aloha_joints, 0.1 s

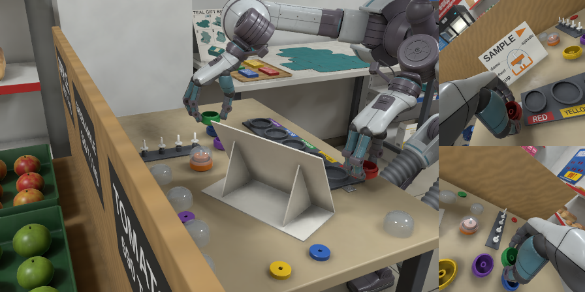R joints 132 37 -92 108 59 -87 85, 795 -79 80, 1 0 -100, 97 -25 1, 48, tips 21 23 153, 30 92 154, 5 92 154. L joints 128 75 -87 140 58 -88 81, 585 290 58, 0 1 -100, -96 -27 0, 48, tips 22 -23 153, 30 -92 155, 6 -92 154. Torso joints 298. Base. Camera 1214 884 477, -38 -82 -43, -91 42 1
[2.240, 1.309, -1.524, 2.451, 1.019, -1.527, 1.416, 0.40, 0.022, -0.023, 0.153, 0.030, -0.092, 0.155, 0.006, -0.092, 0.154, 2.307, 0.654, -1.597, 1.882, 1.026, -1.526, 1.488, 0.41, 0.021, 0.023, 0.153, 0.030, 0.092, 0.154, 0.005, 0.092, 0.154, 0.298, 0.000, 0.000, 0.000]

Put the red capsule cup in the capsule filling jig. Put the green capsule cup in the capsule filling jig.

[2.243, 1.332, -1.514, 2.437, 1.055, -1.407, 1.254, 0.28, 0.023, -0.037, 0.151, 0.030, -0.083, 0.153, 0.006, -0.087, 0.153, 2.323, 0.674, -1.591, 1.979, 1.054, -1.499, 1.451, 0.28, 0.022, 0.037, 0.151, 0.029, 0.082, 0.153, 0.006, 0.087, 0.153, 0.296, 0.000, 0.000, 0.000]
